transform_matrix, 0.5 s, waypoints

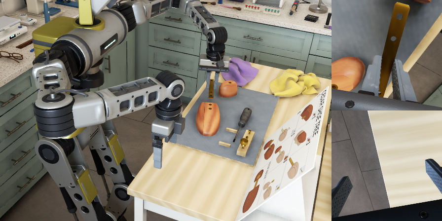R 397 -233 160, 0 0 -100, 0 100 0, 110. L 386 318 79, 0 0 -100, -97 -25 0, 17. Base. Camera 684 -1082 876, -27 79 -55, 94 35 4
right matrix: -1.000 0.000 0.000 0.397 0.000 1.000 0.001 -0.233 0.000 0.001 -1.000 0.160; gripper: 0.110
left matrix: 0.250 -0.968 0.002 0.386 -0.968 -0.250 -0.005 0.318 0.005 -0.001 -1.000 0.079; gripper: 0.017
base: 0.000 0.000 0.000

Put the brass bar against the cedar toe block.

right matrix: -1.000 0.000 0.000 0.398 0.000 1.000 0.000 -0.233 0.000 0.000 -1.000 0.160
left matrix: 0.250 -0.968 0.000 0.385 -0.968 -0.250 -0.003 0.316 0.003 0.001 -1.000 0.049; gripper: 0.008
